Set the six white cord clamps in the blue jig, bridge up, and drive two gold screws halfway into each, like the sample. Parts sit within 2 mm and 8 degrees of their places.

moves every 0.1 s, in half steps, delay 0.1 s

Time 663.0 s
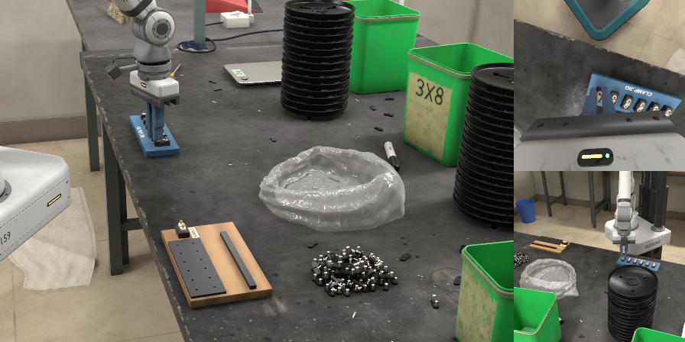C524 R454643613500600500422500562009e402516577

R504500498500424500500
R501500498500454500491
R500500500500480500500
R500500500
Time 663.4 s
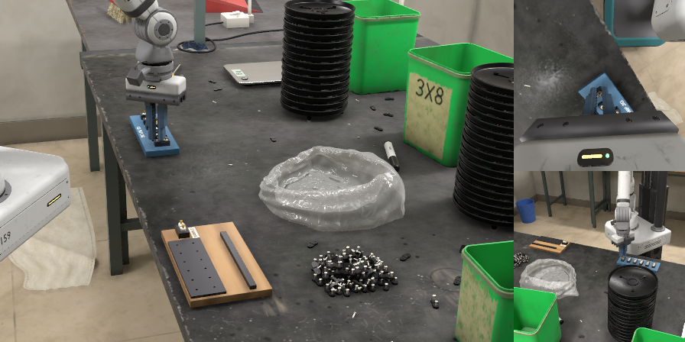C524 R454643612500600500402500519006e403517577

hold
hold
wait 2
R500502500
R500504500500508500500
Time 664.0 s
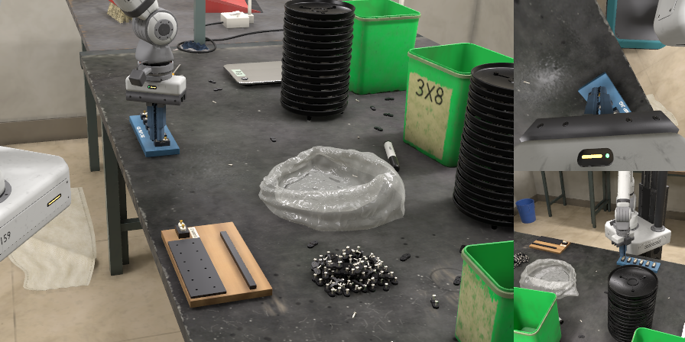C524 R454644612500600500402500519003e403517577

R497504500500546500500
R496504502500588500500
R495504504498610499500
R496504505500616500500
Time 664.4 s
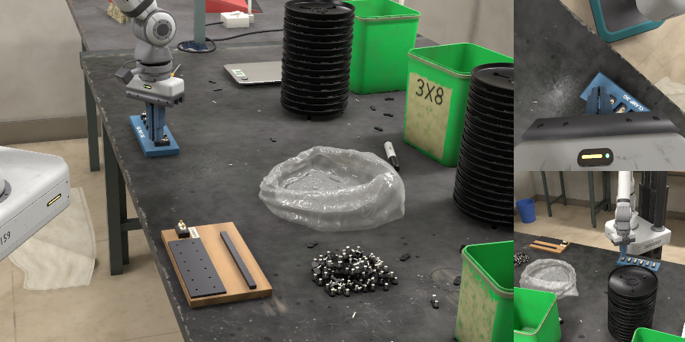C524 R454644613501600500424500565003e402516577

R496504505500618500500
R498504506500616500500
R499504507499616502500
R501504506500616500500
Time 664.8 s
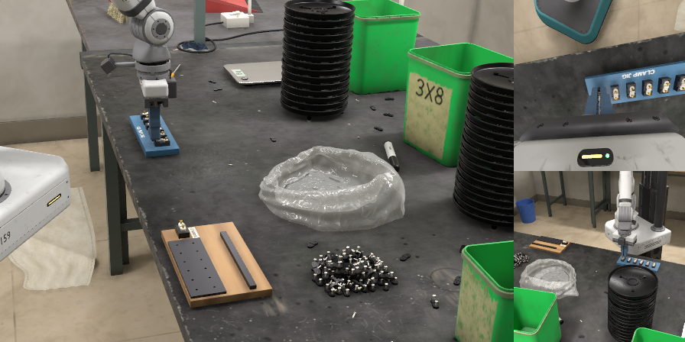C524 R453644614500600500498500600003e402517577

R502504507500616500500
R504504505500610500500
R502504504500570500500
R500504500500528500500
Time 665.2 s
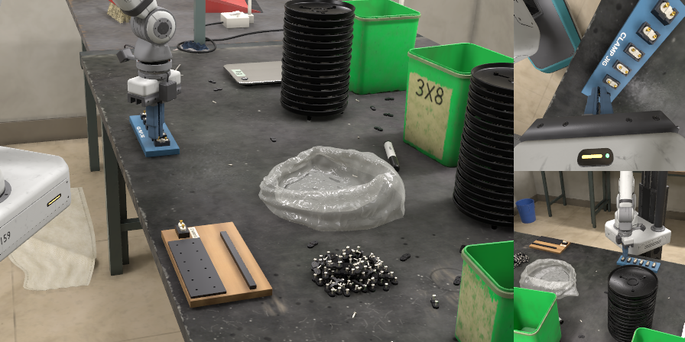C524 R453644615500600500563500577003e403517578

hold
hold
R500502500
R500500500499500502510
R500500500500500500506
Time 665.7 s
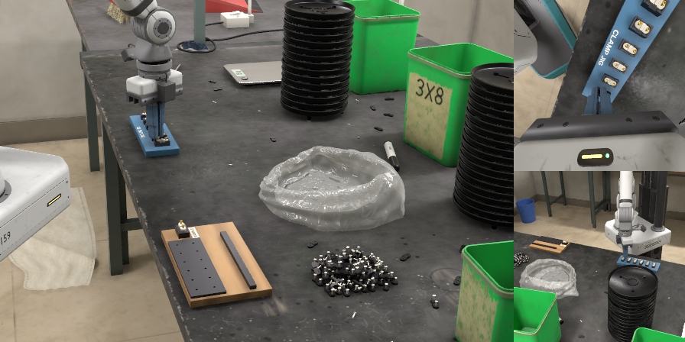C524 R453644615500600500565500576003e403517578

hold
hold
R498500499500494500500
R498500496500456500500
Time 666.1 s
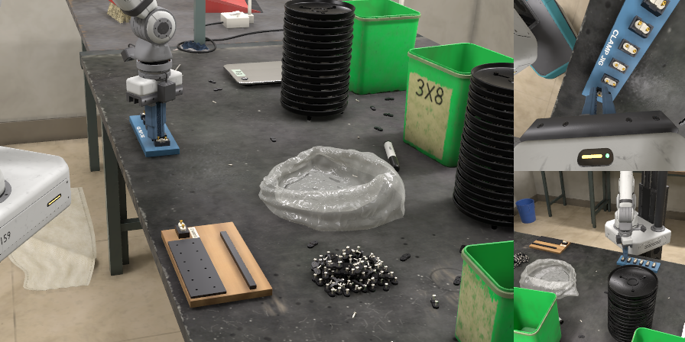C524 R453644615500600500564500577009e403517578

R498498496500416500500
R499498494500396500500
R498498493500392500500
R501500493500390500500
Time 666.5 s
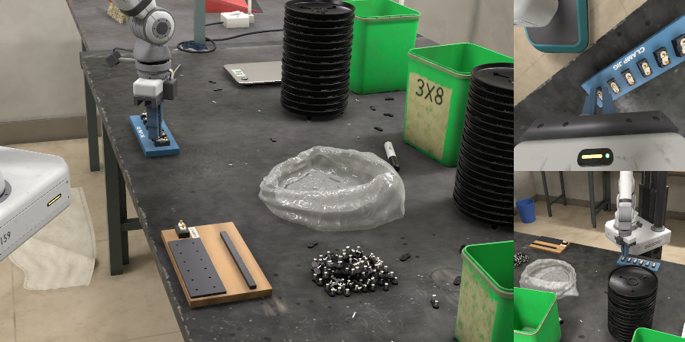C524 R453643614500600500501500600009e402516577

R502500494499390502500
R504500495499390502500
R504500495500390500500
R504500495500392500500
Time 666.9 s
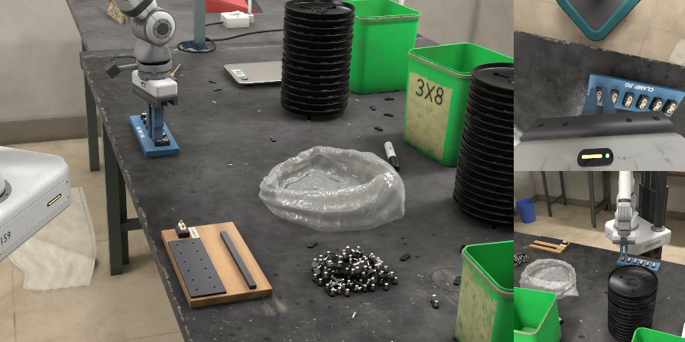C524 R454643613500600500428500570009e402516577

R505500496500398500500
R504500498500424500500
R503500500500456500491
R501500498500480500500
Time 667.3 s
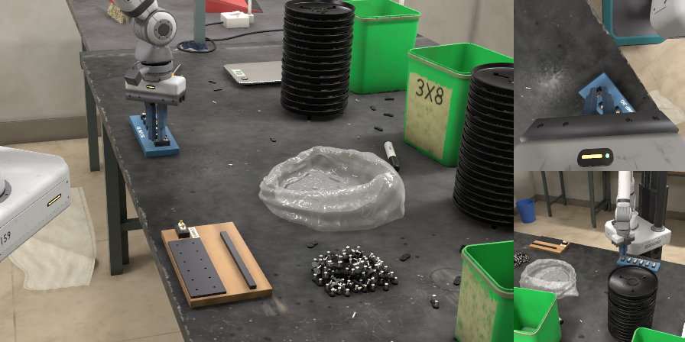C524 R454644612500600500402500521009e403517577

hold
hold
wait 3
R500502500
R500504500500508500500
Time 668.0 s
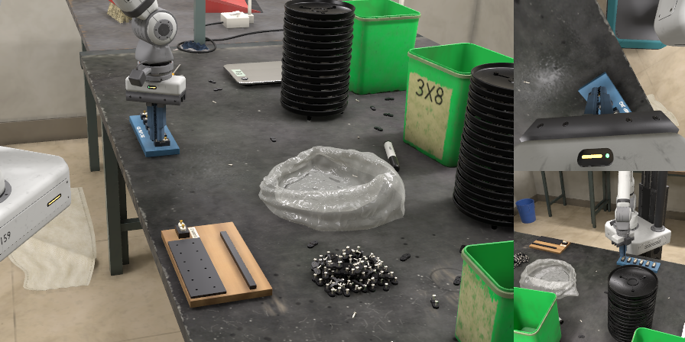C524 R454644612500600500402500519004e403517577

R497504500500546500500
R496504502500588500500
R495504504500610500500
R494504505500616500500
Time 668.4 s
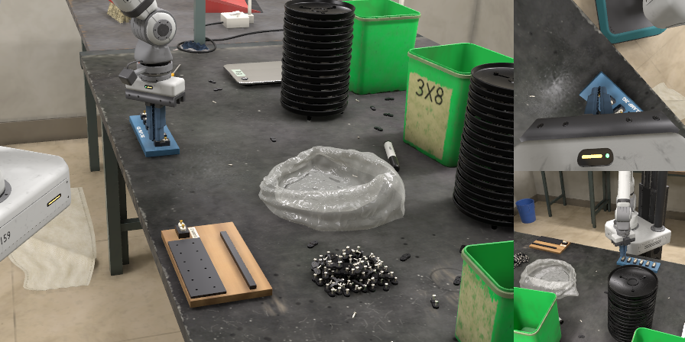C524 R454644613501600500418500557004e402516577

R495504506500618500500
R498504506500616500500
R499504507500616500500
R499504507500616500500
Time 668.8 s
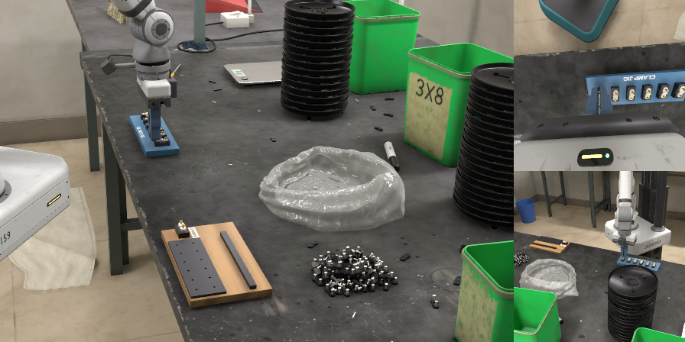C524 R453644614501600500488500599004e402517577

R502504507500616500500
R502504507500608500500
R502504504500570500500
R502504501500528500500
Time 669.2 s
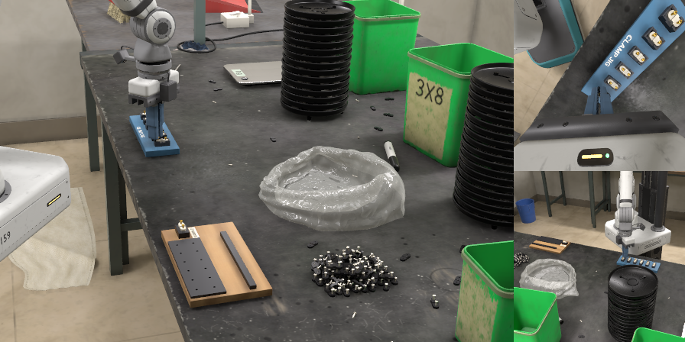C524 R453644615500600499561500579004e403517578

R500504500
hold
R500504500502500501510
R500502500502500501508
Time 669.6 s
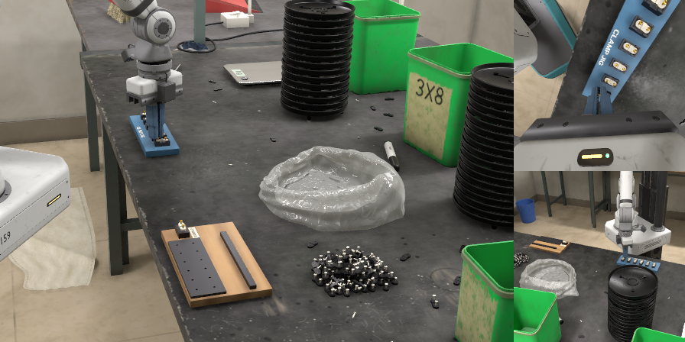C524 R453644615500600500565500576004e403517578

hold
R500500500
hold
hold
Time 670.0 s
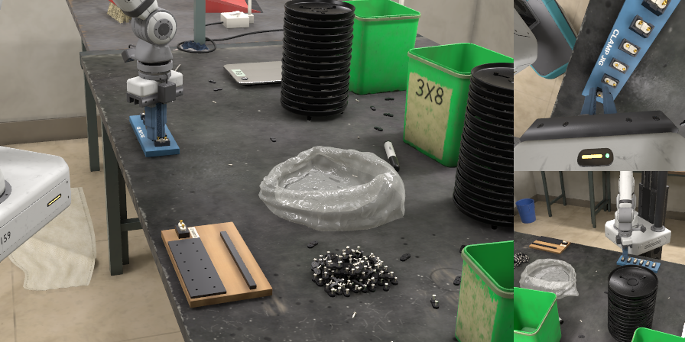C524 R454644615500600500565500576012e403517578

hold
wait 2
R500488500
R500474500500500500540
R499456502500500500540
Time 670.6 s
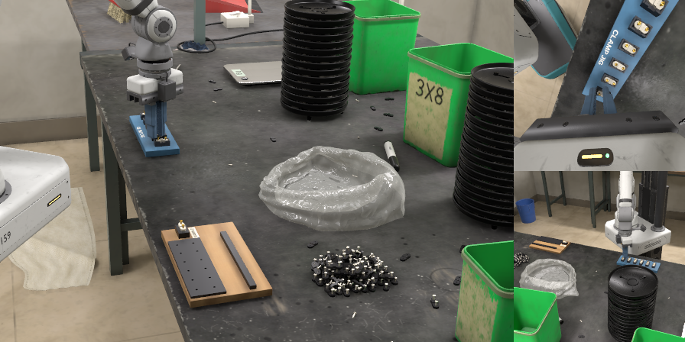C524 R453641615500600500565500576012e401516577

R501444506500500500540
R502436517500500500540
R502436530500500500540
R504446541500500500540
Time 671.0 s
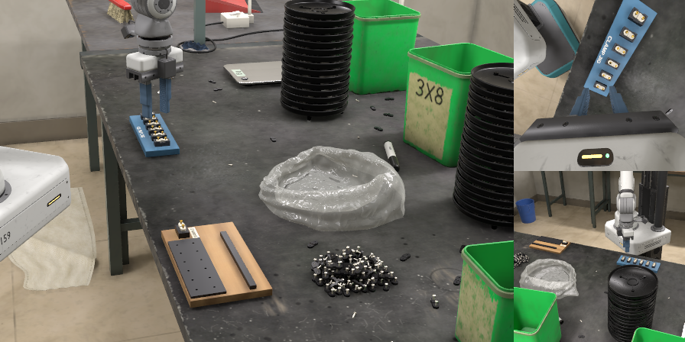C524 R454628619500600500565500576046e395514573

R506462545500500500534
R507482543
R505496536
R502504527
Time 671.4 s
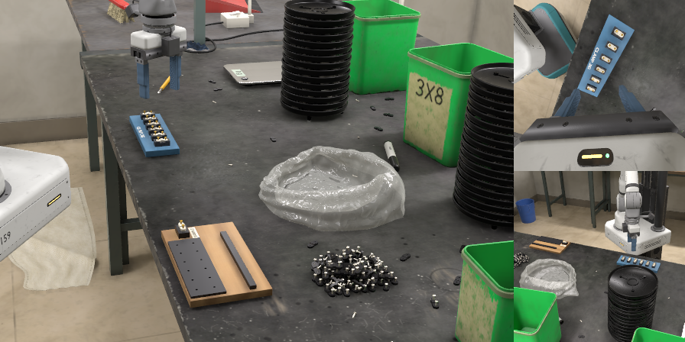C524 R455623627500600500565500576080e396515576

R501506516
hold
R502502501
hold
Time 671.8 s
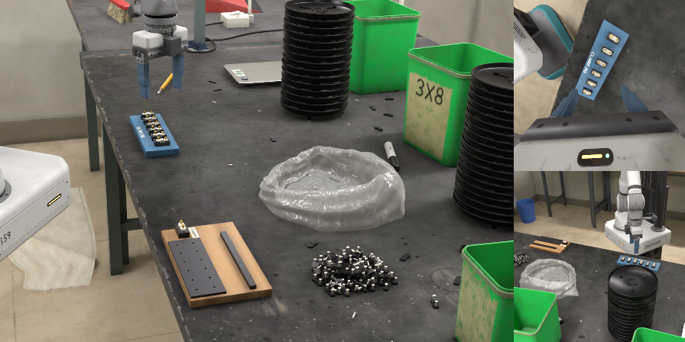C524 R455624629500600500565500576080e397515577

hold
hold
hold
hold
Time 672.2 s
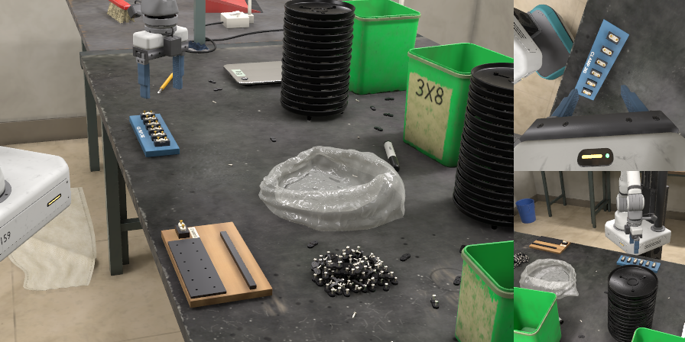C524 R455624629500600500565500576080e397515578

hold
hold
hold
hold
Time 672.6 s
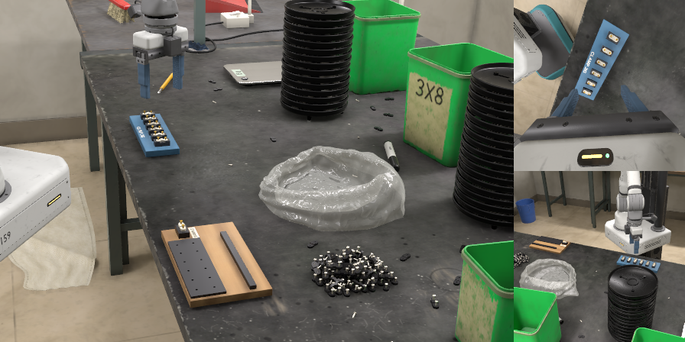C524 R455624629500600500565500576080e397515578

done
